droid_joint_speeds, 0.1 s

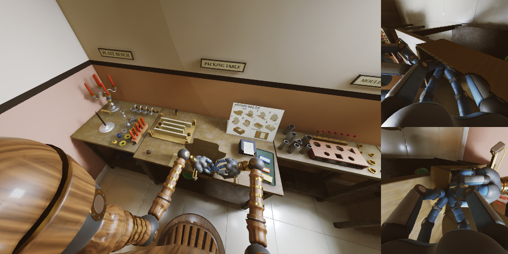R joints -38 -3 41 99 48 -96 -47, 521 -74 853, 1 72 -69, 65 52 55, 8, tips 0 -12 174, 16 6 176, 4 15 176, -5 3 169. L joints 34 -5 -40 95 41 -80 -41, 527 -34 807, 10 -70 -71, -69 47 -56, 11, tips 0 15 179, 14 -1 178, 1 -16 180, -15 0 179. Torso joints 513. Base. Camera 106 18 1755, 64 16 -75, 24 -97 0

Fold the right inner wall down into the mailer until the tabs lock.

[0.01, -0.01, -0.02, 0.15, 0.01, -0.09, 0.11, 0.95, 0.000, 0.000, 0.000, 0.000, 0.000, 0.000, 0.000, 0.000, 0.000, 0.000, 0.000, 0.000, 0.00, -0.02, 0.01, 0.02, -0.01, -0.01, -0.01, 0.93, 0.000, 0.006, 0.009, 0.011, 0.007, 0.000, -0.010, 0.008, -0.007, 0.000, 0.000, 0.000, 0.001, 0.000, 0.000, 0.00]
